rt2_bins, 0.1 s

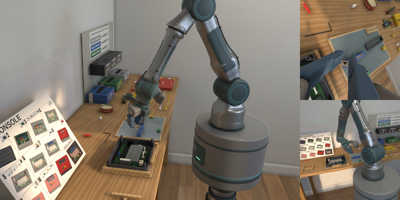R 450 -84 72, 7 -53 -85, -86 -46 21, 20. Base. Camera 681 1176 660, -21 -91 -35, -98 21 4

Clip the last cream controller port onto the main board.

0 127 138 129 129 128 142 208 128 128 128
